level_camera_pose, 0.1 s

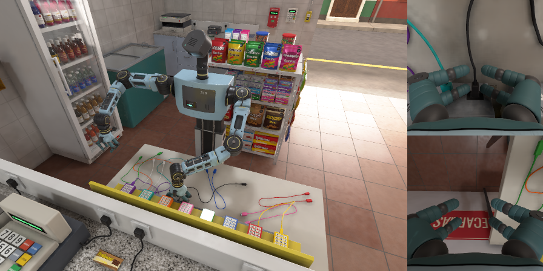R -594 902 1032, -5 100 -7, 94 2 -34, 47, tips 19 -32 115, 19 32 115, -19 32 115, -19 -31 115. L -130 994 719, -1 100 -3, 94 0 -35, 16, tips 19 16 109, 19 -16 109, -19 -16 109, -19 16 109. Base. Camera 1013, 0 61 80, 100 0 0
R352726508495600493594502466047t500500500i500500500m500500500r500500500 L468749430499600497594500465016t500500500i500500500m500500500r500500500 B500500500

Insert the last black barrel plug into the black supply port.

Rm500499500 L468744430499600498594500466019t500502500i500498500m500498500r500502500
